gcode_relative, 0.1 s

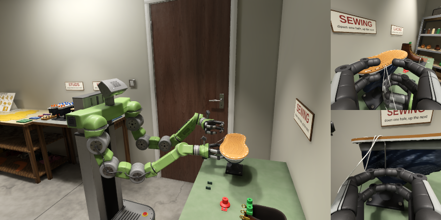R 761 70 912, 98 19 0, 19 -98 0, 0, tips 18 -6 130, 18 6 131, -18 5 131, -18 -6 131. L 714 116 1024, 70 -72 0, -72 -70 0, 22, tips 18 19 131, 18 -19 131, -18 -19 130, -18 18 131. Base. Camera 890 -1037 1444, -40 89 -24, 92 40 -5

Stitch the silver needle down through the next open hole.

T1 G91 G1 X-7.6 Y-11.2 Z-2.7 A-3.2 B-0.9 C0.5 S0.0
T2 G91 G1 X-9.5 Y8.9 Z-0.9 A0.0 B0.0 C0.0 S14.4
T2 M100 (index) 0.0 -1.1 0.0
T2 M100 (middle) 0.0 -1.6 0.0
